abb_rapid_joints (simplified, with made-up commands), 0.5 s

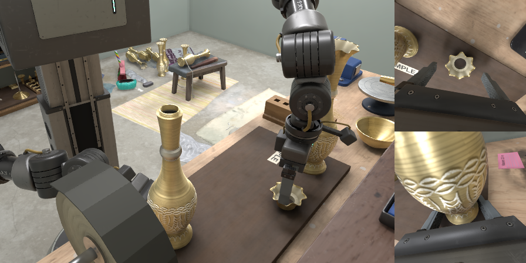R joints 11 10 -33 105 -14 -43 -159, 560 -19 34, 73 51 -45, 58 -82 0, 76. L joints 95 19 -117 68 -68 14 -10, 627 238 84, 0 0 -100, 50 -87 0, 106. Torso joints 823. Camera 984 -256 596, -68 47 -56, 56 83 2
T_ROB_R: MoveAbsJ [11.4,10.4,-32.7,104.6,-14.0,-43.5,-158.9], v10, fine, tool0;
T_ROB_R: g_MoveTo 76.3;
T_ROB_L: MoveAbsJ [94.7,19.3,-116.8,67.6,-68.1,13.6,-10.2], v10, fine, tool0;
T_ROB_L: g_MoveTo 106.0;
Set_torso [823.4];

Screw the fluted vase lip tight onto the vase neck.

T_ROB_R: MoveAbsJ [11.4,10.3,-32.8,104.5,-13.8,-43.4,-159.1], v10, fine, tool0;
T_ROB_R: g_MoveTo 66.4;
T_ROB_L: MoveAbsJ [91.8,18.6,-117.4,65.5,-66.0,12.4,-11.0], v60, fine, tool0;
